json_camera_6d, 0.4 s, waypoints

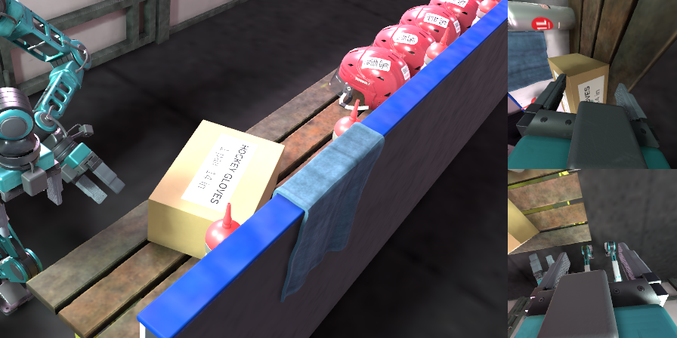R -386 72 938, -14 73 67, -60 47 -64, 94. L -339 53 1272, 67 69 29, -60 27 75, 94. Camera 1577, 14 -73 -67
{"right": {"position": [-0.386, 0.072, 0.938], "rotation": [0.784, 0.493, -0.376, -0.604, 0.469, -0.645], "gripper": 0.094}, "left": {"position": [-0.339, 0.053, 1.272], "rotation": [-0.444, 0.673, -0.591, -0.600, 0.267, 0.755], "gripper": 0.094}}

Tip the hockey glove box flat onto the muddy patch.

{"done": true}
